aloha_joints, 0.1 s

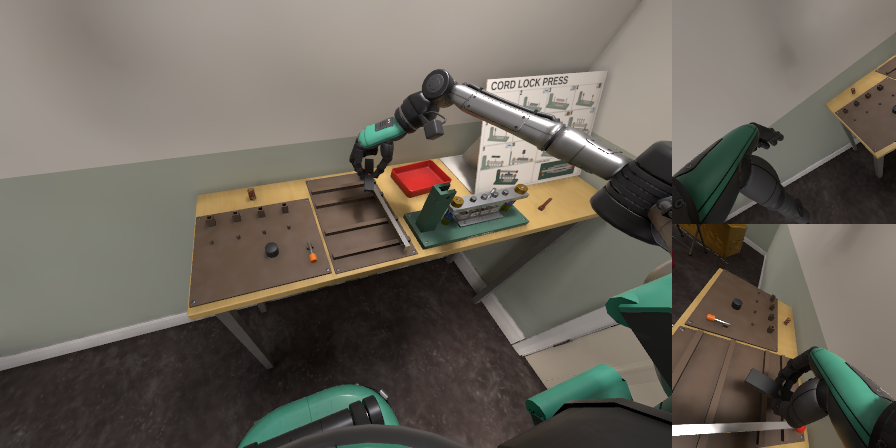R joints 80 60 -72 83 108 -64 -50, 566 -263 107, 0 0 -100, 41 91 0, 16, tips 15 29 124, 23 60 126, 6 61 125, -10 41 57, -22 41 52. L joints 94 101 -41 129 101 -92 32, 351 349 370, 0 0 -100, -100 0 0, 96, tips 15 12 123, 21 -106 124, 4 -106 125, -13 -107 122, -28 -104 102. Torso joints 221. Base. Head -18 42. Camera 144 -26 479, 60 -23 -77, -31 -95 5
[1.637, 1.757, -0.709, 2.249, 1.758, -1.598, 0.553, 1.00, 0.015, 0.012, 0.123, 0.021, -0.106, 0.124, 0.004, -0.106, 0.125, -0.013, -0.107, 0.122, -0.028, -0.104, 0.102, 1.398, 1.041, -1.260, 1.444, 1.890, -1.125, -0.880, 0.17, 0.015, 0.029, 0.124, 0.023, 0.060, 0.126, 0.006, 0.061, 0.125, -0.010, 0.041, 0.057, -0.022, 0.041, 0.052, 0.221, 0.000, 0.000, 0.000, -0.315, 0.734]

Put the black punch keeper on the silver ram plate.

[1.637, 1.757, -0.709, 2.250, 1.757, -1.598, 0.553, 1.00, 0.015, 0.012, 0.123, 0.021, -0.106, 0.124, 0.004, -0.106, 0.125, -0.013, -0.107, 0.122, -0.028, -0.104, 0.102, 1.386, 1.196, -1.238, 1.566, 1.868, -1.076, -0.735, 0.02, 0.019, 0.057, 0.114, 0.021, 0.044, 0.120, 0.005, 0.048, 0.119, -0.010, 0.041, 0.057, -0.021, 0.041, 0.052, 0.221, 0.000, 0.000, 0.000, -0.315, 0.734]
